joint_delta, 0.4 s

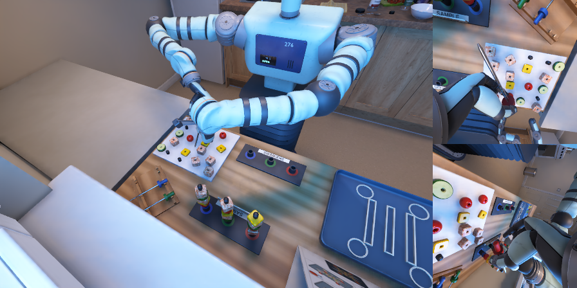R joints 61 85 -53 135 88 -37 -55, 452 -154 157, 81 17 -56, -35 91 -23, 29, tips 13 10 104, 12 68 105, 5 36 60. L joints 95 17 -67 54 -99 104 -98, 494 -127 147, -52 -76 -39, -12 -39 91, 12, tips 13 -22 104, 13 -55 105, 6 -38 53. Torso joints 228. Base. Camera 857 199 634, -52 -38 -77, -51 86 -8

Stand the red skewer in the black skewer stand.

R498433503474372426814501t500500500i500500500m500501501 L528665451745404508731488t501490498i501509497m500500500 T499 B500500500
